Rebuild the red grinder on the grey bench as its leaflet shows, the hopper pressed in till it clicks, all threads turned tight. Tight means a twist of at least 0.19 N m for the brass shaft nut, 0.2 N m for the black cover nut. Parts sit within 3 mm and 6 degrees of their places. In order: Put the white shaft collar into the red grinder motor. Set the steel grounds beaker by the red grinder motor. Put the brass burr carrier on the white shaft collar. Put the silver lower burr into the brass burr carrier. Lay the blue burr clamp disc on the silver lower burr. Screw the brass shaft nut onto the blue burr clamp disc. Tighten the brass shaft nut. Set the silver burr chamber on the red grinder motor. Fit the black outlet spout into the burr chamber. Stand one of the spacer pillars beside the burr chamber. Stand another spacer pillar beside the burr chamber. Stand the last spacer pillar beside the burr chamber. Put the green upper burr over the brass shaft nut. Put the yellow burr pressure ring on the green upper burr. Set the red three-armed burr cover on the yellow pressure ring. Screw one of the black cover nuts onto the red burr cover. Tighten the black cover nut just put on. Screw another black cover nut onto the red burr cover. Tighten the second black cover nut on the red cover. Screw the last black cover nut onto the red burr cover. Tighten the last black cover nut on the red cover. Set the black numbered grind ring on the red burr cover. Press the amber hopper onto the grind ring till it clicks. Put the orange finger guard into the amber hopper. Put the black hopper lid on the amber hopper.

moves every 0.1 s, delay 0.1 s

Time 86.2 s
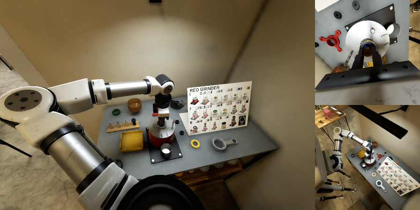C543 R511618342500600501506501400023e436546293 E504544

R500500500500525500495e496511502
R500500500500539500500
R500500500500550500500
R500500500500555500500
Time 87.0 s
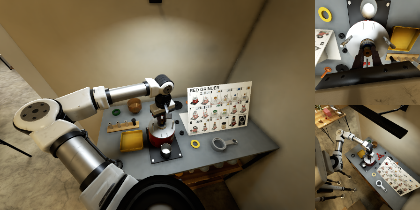C543 R511618341500600501404500473023e433559295 E504544

R501500500500556500500
R501500500500556500500
R501500500500556500500
R501500500500556499500
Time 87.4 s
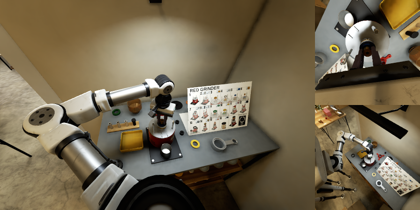C543 R511618342500600501410500543023e433563296 E504544

R501500500500556499500e500516503
R501500500500556500500
R501500500500556500500
R501500500500556499500
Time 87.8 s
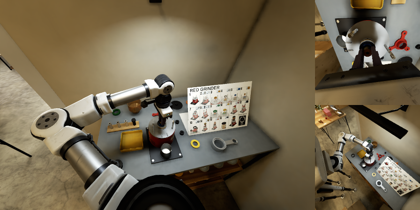C543 R511618342500600501480499598023e433569297 E504544

R501500500500556499500
R502500500500557500500
R502500500500557500500
R502500500500556499500
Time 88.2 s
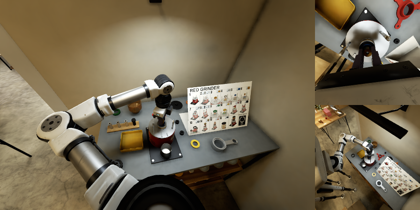C543 R511618342500600501549499587023e433572298 E504544

R501500500500556499500e499495498
R501500500500556500500
R501500500500556500500
R501500500500556500500
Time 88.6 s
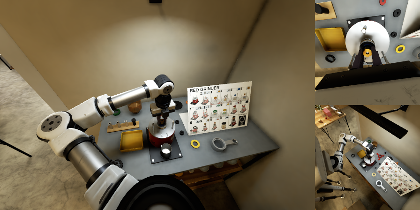C543 R511618342500600501597500523023e433572298 E504544

R501500500500556500500
R502500500500556500500
R501500500500553500500
R501500500500534499500
